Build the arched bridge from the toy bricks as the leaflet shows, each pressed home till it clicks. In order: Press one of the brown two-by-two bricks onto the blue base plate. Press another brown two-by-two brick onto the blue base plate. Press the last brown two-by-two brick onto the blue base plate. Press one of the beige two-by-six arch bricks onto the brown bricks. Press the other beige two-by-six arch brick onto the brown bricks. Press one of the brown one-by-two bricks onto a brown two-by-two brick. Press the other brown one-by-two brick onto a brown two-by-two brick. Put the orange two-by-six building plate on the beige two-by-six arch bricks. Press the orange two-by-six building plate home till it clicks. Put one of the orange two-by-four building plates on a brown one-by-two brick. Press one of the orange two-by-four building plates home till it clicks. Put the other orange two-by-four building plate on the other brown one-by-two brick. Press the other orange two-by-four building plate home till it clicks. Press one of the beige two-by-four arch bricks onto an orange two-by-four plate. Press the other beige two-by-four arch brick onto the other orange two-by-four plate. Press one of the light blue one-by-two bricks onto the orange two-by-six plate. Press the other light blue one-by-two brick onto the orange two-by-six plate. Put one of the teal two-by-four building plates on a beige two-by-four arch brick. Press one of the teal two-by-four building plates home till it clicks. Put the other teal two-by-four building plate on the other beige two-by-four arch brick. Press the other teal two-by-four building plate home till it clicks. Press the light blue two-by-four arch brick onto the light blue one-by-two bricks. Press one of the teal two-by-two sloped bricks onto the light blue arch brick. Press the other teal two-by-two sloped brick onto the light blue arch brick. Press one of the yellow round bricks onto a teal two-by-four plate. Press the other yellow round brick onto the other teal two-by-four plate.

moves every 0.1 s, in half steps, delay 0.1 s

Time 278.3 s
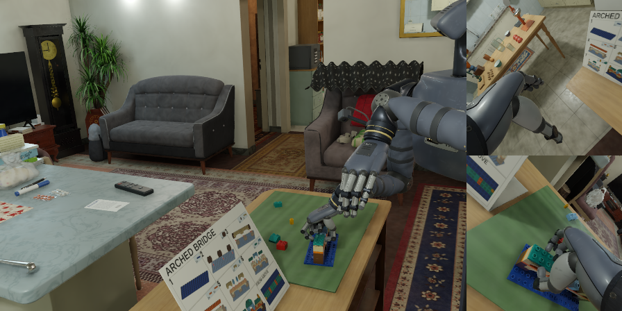C516 R560676582500600500404500529022t517521607i517571608m506545563r490543556l478542551e644645631 L562597479500600500571500571096t515512623i521394624m504394625r487393622l472396602e632560434

R510484499i500502500m500499509r500498507l501498506
R519488496m500500506r500499504l500499503
R533494492m500501504r500500504l500500503
R540504489r500500502l500500502
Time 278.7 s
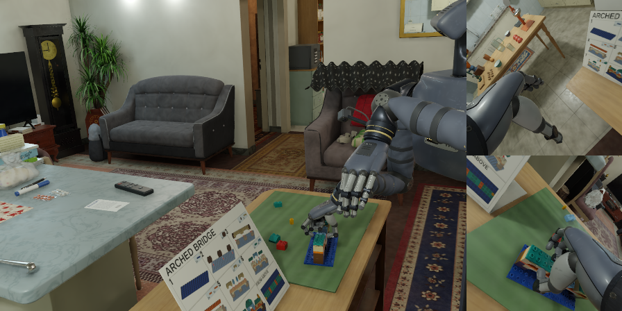C516 R561672582500600500404500529025t516519607i517575608m506543572r490541562l478540556e644645631 L562597479500600500571500571096t515512623i521394624m504394625r487393622l472396602e632560434

R529514493r500500502
R512524499m500500501
R504542502r500500502l501500501e486502498
R502558500i500501501r500499501e486502498
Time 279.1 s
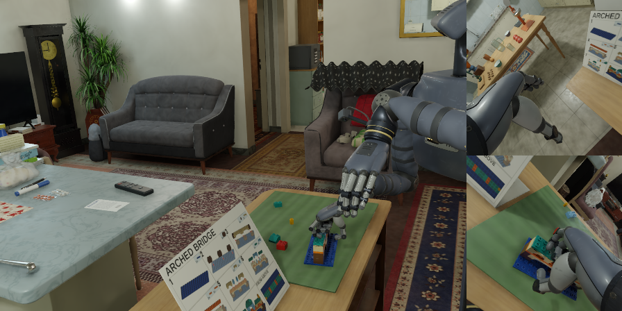C516 R567674580500600500404500529025t516519607i517574607m506544574r490541564l478540558e649645631 L562597479500600500571500571096t515512623i521394624m504394625r487393622l472396602e632560434

R506552503r500499501e487504492
R508540499i499503505l500499501
R506516501i499502506
R506490501i499502507
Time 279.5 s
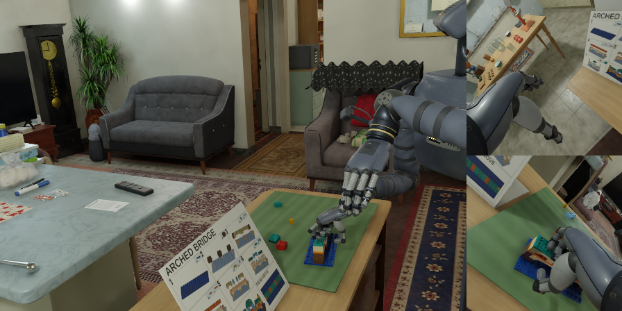C516 R566677580495600500405495530025t516519607i517574603m506544574r490540566l479539559e650644632 L563596479499600500571500571096t515512623i521394624m504394625r487393622l472396602e632560434

R504472502i499502506
R504458502i499502504
R504458500i500499499
R502470500i500498498
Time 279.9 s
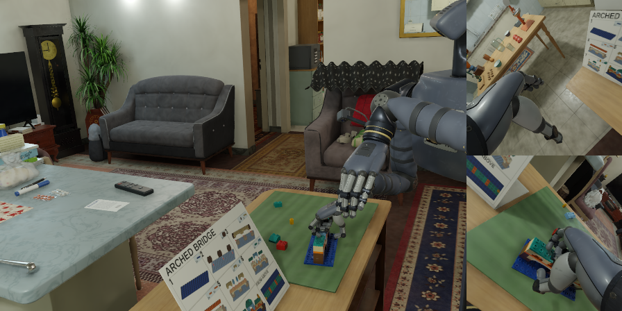C516 R566671580500600500404500529026t516519607i516576611m506544574r490540566l479539560e648645631 L561597479500600500571500571096t515512623i521394624m504394625r487393622l472396602e632560434

R500484502i501499497
hold
Ri500500499
hold
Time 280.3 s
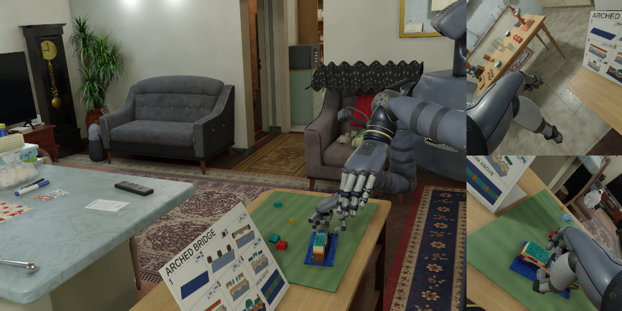C516 R566666580500600500404500529025t516519607i517575608m506544574r490540566l479539560e647645629 L562597479500600500571500571096t515512623i521394624m504394625r487393622l472396602e632560434

hold
Rt501499504i500503506m500500504
Rt503491512i501513514m499504522
Rt501480516i504524516m498526543
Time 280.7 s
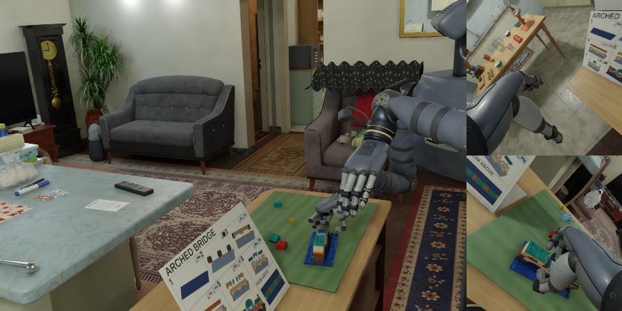C516 R567666580500600500404500529026t516519608i516575609m506544575r490540566l479539560e647645629 L562597479500600500571500571096t515512623i521394624m504394625r487393622l472396602e632560434

Rt497473512i506525510m499552545
R504502500t498479505i505514503m500556527
Ri504504500m502538507
Rt499496499i502502500m502517500
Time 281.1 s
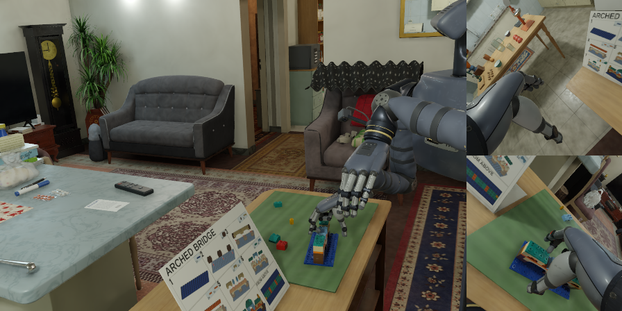C516 R567666580500600500404500529090t516492624i521604625m505589626r490540566l479539560e647645629 L562597479500600500571500571096t515512623i521394624m504394625r487393622l472396602e632560434

Rm501506499
R500502504t499504501i501498500m500495500
R484500512500494502500t500511501i500487501m500489500e463502506
R467498524500488502500t500511501i500485501m500488500
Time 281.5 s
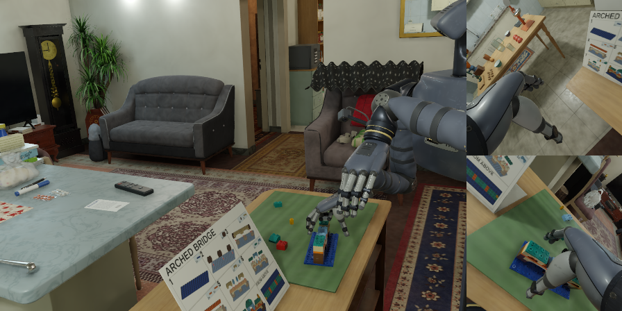C516 R566666581500600500404500529096t515489623i523604625m506605625r490540566l479539560e647645629 L562597479500600500571500571096t515512623i521394624m504394625r487393622l472396602e632560434

R445500542500480502500t500512500i500488500m500488500
R425500555500474502500t500511500i500490500m500488500
R412502564500470502500t500512500i500496500m500488500
R407508569500468502500t500505500i500496500m500495500
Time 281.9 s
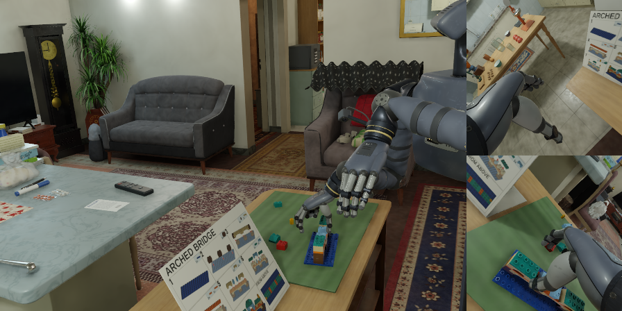C516 R554666589499600500401499515068t515504625i524587626m506588625r490540566l479539560e638643639 L562597479500600500571500571096t515512623i521394624m504394625r487393622l472396602e632560434

R405512571500466502500t500504500i500496500m500496500
R405516571500466502500i500499500
R403522571500466504500t500512499i500495500m500493499r500500498l500501498
R403528571498466504500t500502500i500499500m500498500r499500500l500501500
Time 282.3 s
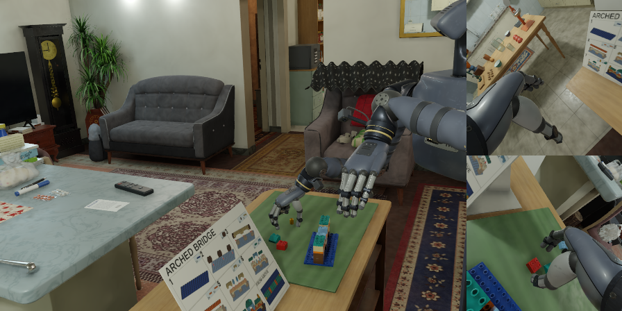C516 R533668603499600500401499490056t515511625i523582626m506581625r490540566l479539560e626635654 L562597479500600500571500571096t515512623i521394624m504394625r487393622l472396602e632560434

R405530571498466504500t500512499i500492499m500495499r500500499l500500499
R407530569500468504500t500496500i500500499m500503500r500500501l500500501
R411530568500470502500i500501500
R418528563500472502500
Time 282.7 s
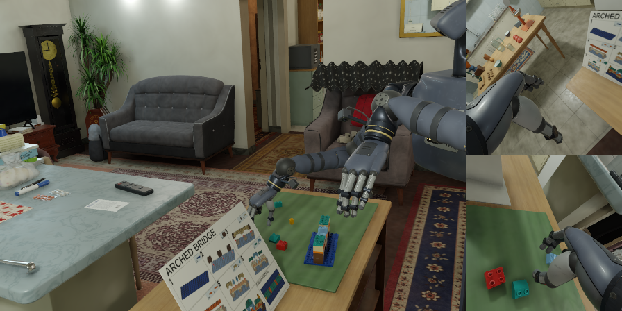C516 R511674618497600499406497465042t515520624i523577625m506577625r490540565l478539559e611624662 L562597479500600500571500571096t515512623i521394624m504394625r487393622l472396602e632560434

R436526551500476504500
R453526539500482504500
R471522525500488502500t500499500
R484516512500492500500
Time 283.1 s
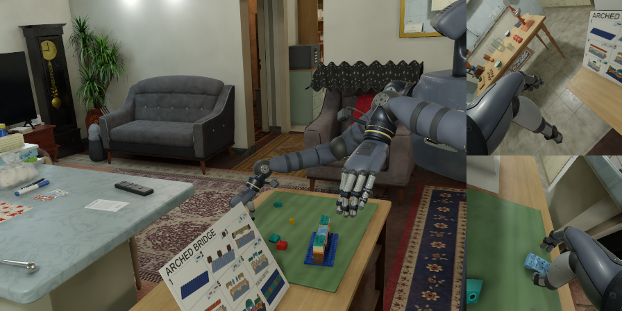C516 R496679630496600497414495449052t515514624i523580625m506580625r490540566l478539559e597620658 L562597479500600500571500571096t515512623i521394624m504394625r487393622l472396602e632560434

R497510506
hold
hold
hold
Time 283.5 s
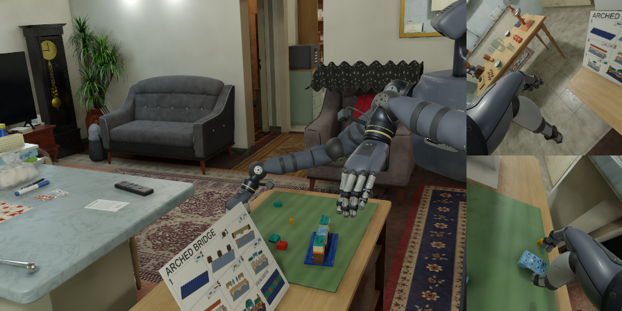C516 R493681631497600497416496446052t515513624i523580625m506580625r490540566l478539559e594619656 L562597479500600500571500571096t515512623i521394624m504394625r487393622l472396602e632560434

hold
hold
R504500500
R504500498
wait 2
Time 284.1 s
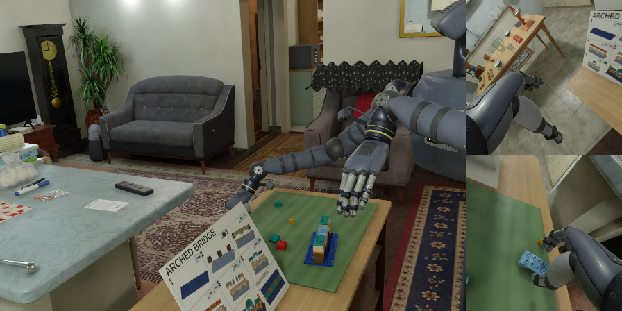C516 R493681631497600497416496446052t515513624i523580625m506580625r490540566l478539559e594619656 L562597479500600500571500571096t515512623i521394624m504394625r487393622l472396602e632560434

hold
R502510500t500505500i500495500m500496500
R502518500
R504524500t500505500i500495500m500496500
R504524502t500504500i500495500m500496500
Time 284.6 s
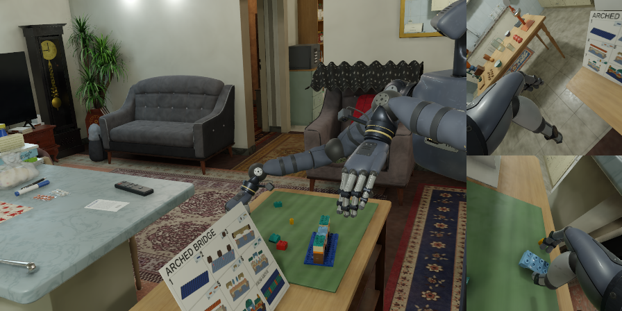C516 R493683631497600497416496446046t515516624i523577626m506578625r490540566l478539559e594620654 L562597479500600500571500571096t515512623i521394624m504394625r487393622l472396602e632560434

R504520502t500504500i500495500m500496500
R504512500t500504500i500495500m500496500
R506506501t500504500i500495500m500496500
Rt500504500i500495500m500496500
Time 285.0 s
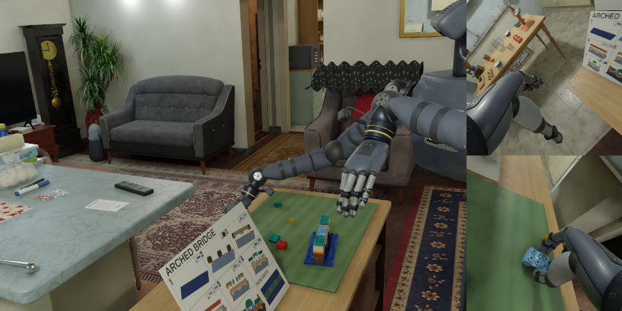C516 R493688631497600497416496446036t515521624i523571625m506573625r490540566l478539559e593621652 L562597479500600500571500571096t515512623i521394624m504394625r487393622l472396602e632560434

Rt500504500i500495500m500496500
Rt500499500i500499500m500496501
Rm500496501
Rm500495500
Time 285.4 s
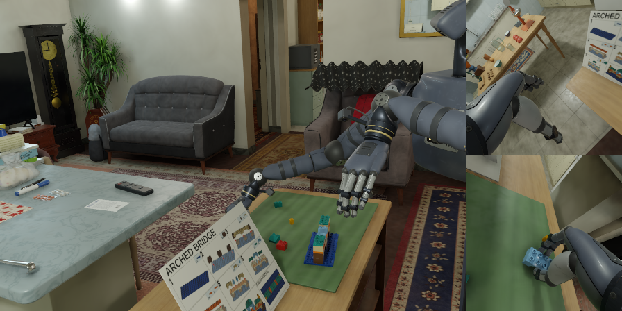C516 R493688631496600497416496446030t515523625i524567626m506568625r490540566l478539559e593621652 L562597479500600500571500571096t515512623i521394624m504394625r487393622l472396602e632560434

R504500500t500506499i500496499m500498499
Rt501519496i499490498m500494497r500500498l501500498
Rt502530491i498486496m500489495r500500497
Rt503532489i498485495m499486494l501500497
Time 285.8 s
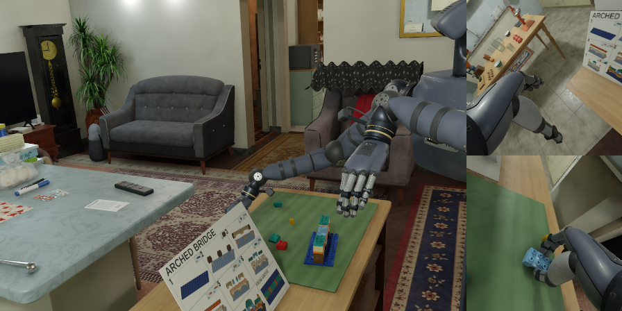C516 R493688631497600497416496446028t515523624i524566625m506566625r490540565l478539559e593621652 L562597479500600500571500571096t515512623i521394624m504394625r487393622l472396602e632560434

Ri498483495m499485494r500500497
Ri498483494r500500497l501500498
Rl500500498
Rt504531489r500500497l500500498
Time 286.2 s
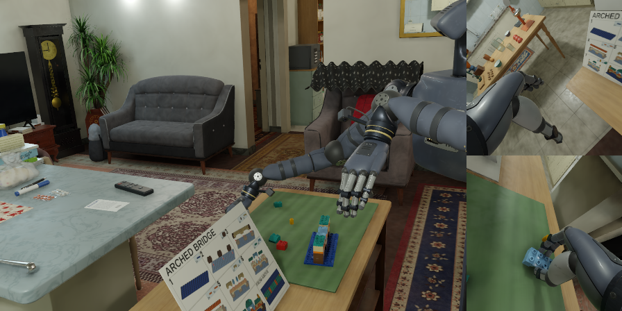C516 R493688631496600497416496446026t515525624i524565626m506566625r490540561l479539556e593621652 L562597479500600500571500571096t515512623i521394624m504394625r487393622l472396602e632560434

hold
R506498501r500501497l500501498
R517488496500490502500
R531476490500476500500
